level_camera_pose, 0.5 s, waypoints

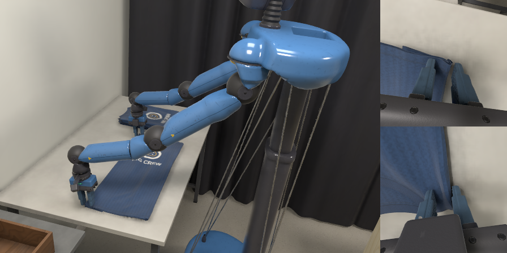R -202 920 1654, 13 99 -3, -97 14 19, 28. L -332 921 1051, 14 99 -3, -97 14 19, 28. Base. Camera 945, 5 45 89, 99 -10 0
R450730664513599497403514519028 L417730513514599497403514519028 B500500500

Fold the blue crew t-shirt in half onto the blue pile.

R446723664513599497403514519028 L414724513
